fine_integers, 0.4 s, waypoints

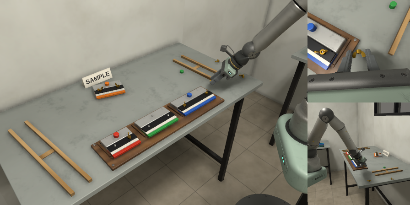R 386 -321 59, 62 -5 -78, -9 -100 0, 31. Camera 481 813 768, 13 -78 -61, -99 -17 0
38574,-32056,5860,29355,-1392,10323,3062

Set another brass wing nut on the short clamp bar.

40603,-29053,9685,30263,1346,9035,5
